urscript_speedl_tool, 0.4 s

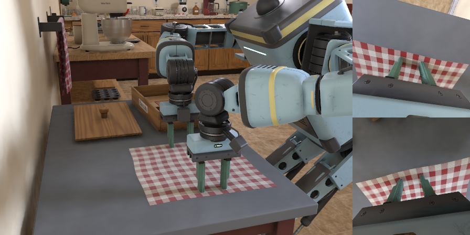R 13 401 934, 1 100 -1, 97 -1 25, 44. L 84 403 695, 0 100 0, -97 0 -26, 43. Base. Camera 416, 0 33 94, 100 0 0

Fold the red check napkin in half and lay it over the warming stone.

speedl(in_tool([0.000, 0.000, 0.010, 0.00, 0.00, 0.00]), a=5) # right
rq_move(153) # right
speedl(in_tool([0.000, -0.001, 0.001, 0.00, 0.00, 0.00]), a=5) # left
rq_move(154) # left
set_base([0.000, 0.000, 0.000])
